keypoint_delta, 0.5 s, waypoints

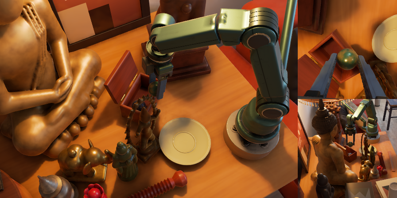R 6 663 448, -7 100 -1, 38 2 -92, 44. Camera 775, -2 85 53, 100 2 0

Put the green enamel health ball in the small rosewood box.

R459495530526502495506500508
